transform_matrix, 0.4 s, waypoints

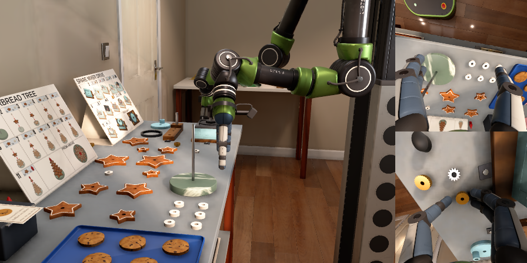R 452 -521 872, 0 0 -100, 30 95 0, 34, tips 0 -26 145, 12 25 147, -12 25 147. L 409 310 983, 0 0 -100, 5 100 0, 126, tips 0 75 145, 12 -74 147, -12 -74 147. Base. Camera 448 1317 1302, 3 -97 -25, -100 -3 1
right matrix: -0.953 0.303 -0.001 0.452 0.303 0.953 -0.002 -0.521 0.000 -0.002 -1.000 0.872; gripper: 0.034; thumb: 0.000 -0.026 0.145; index: 0.012 0.025 0.147; middle: -0.012 0.025 0.147
left matrix: -0.999 0.054 -0.002 0.409 0.054 0.999 0.000 0.310 0.002 0.000 -1.000 0.983; gripper: 0.126; thumb: 0.000 0.075 0.145; index: 0.012 -0.074 0.147; middle: -0.012 -0.074 0.147
base: 0.000 0.000 0.000

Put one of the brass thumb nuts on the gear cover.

right matrix: -0.956 0.295 0.005 0.452 0.295 0.956 0.008 -0.521 -0.002 0.009 -1.000 0.871; gripper: 0.023; thumb: 0.000 -0.021 0.145; index: 0.012 0.019 0.147; middle: -0.012 0.019 0.147
left matrix: -0.999 0.051 -0.003 0.409 0.051 0.999 -0.004 0.310 0.003 -0.005 -1.000 0.983
